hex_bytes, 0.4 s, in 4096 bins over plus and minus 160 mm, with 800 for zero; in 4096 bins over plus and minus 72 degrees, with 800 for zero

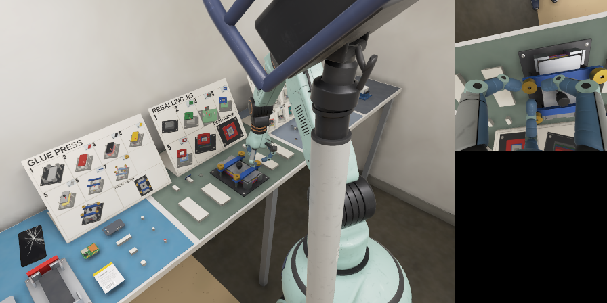R 108 768 967, 0 100 -1, -100 0 -7, 34, tips 0 -25 133, 22 13 133, -21 13 133. Base. Camera 839, -1 59 80, 100 1 0

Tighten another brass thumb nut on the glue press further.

7F37EA8DF8097FC3DBC31800800800800800800800800800800800800
